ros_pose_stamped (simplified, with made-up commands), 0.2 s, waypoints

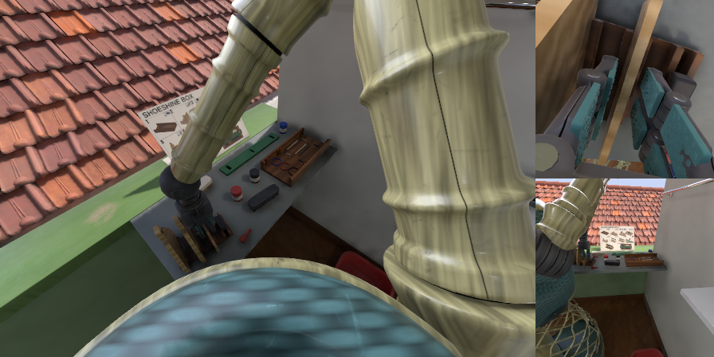R 402 190 61, -1 2 -100, 57 -82 -2, 25. Base. Camera 128 -4 608, 66 -3 -75, -5 -100 0
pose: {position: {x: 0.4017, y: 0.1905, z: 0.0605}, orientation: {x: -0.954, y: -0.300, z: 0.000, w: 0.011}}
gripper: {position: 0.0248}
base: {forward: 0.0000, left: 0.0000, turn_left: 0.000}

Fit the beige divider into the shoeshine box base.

pose: {position: {x: 0.4019, y: 0.1905, z: 0.0605}, orientation: {x: -0.954, y: -0.300, z: 0.000, w: 0.012}}
gripper: {position: 0.0026}
base: {forward: 0.0001, left: 0.0000, turn_left: 0.000}
